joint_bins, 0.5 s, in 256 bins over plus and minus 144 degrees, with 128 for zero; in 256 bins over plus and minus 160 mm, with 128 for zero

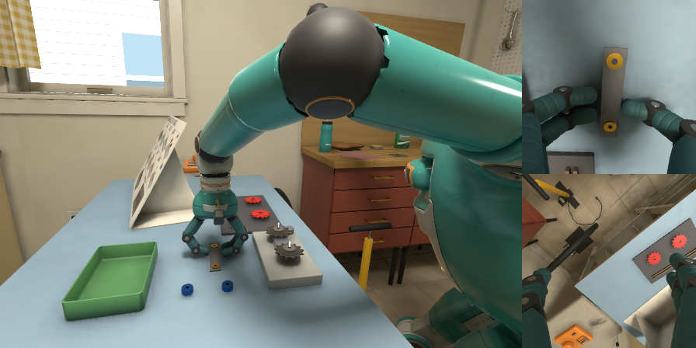R joints 135 64 -67 87 116 -115 -29, 478 -167 341, 0 0 -100, 0 100 0, 126, tips 0 -75 146, 12 74 147, -12 74 147. L joints 116 75 -106 94 -77 66 75, 541 306 6, 1 0 -100, 81 58 1, 24, tips 0 21 130, 12 -19 131, -12 -19 131. Torso joints 401. Base. Camera 253 725 318, 40 -88 -26, -91 -42 3

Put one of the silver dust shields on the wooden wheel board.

128 128 128 128 128 128 128 255 128 128 128 128 128 128 128 128 128 128 126 128 129 127 128 131 49 128 128 128 128 128 128 128 128 128 128 128 128 128
